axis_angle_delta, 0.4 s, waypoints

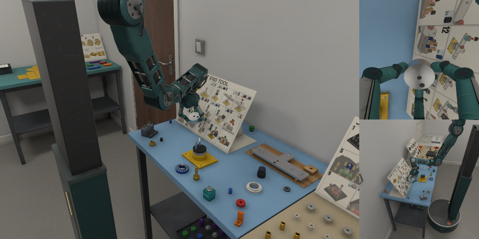R 472 187 954, 34 12 -93, 89 -36 28, 52, tips 0 -33 152, 30 17 152, -30 18 152. Base. Camera -245 -792 1529, 49 76 -44, 84 -55 -2

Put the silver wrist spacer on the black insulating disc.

position: -3.7 -6.0 1.9; rotation: 0.16 0.32 -0.93 36.1; gripper: 3.7; thumb: 0.0 1.6 -0.6; index: -2.0 -1.0 -0.7; middle: 2.1 -1.3 -0.9
base: 0.0 0.0 0.0
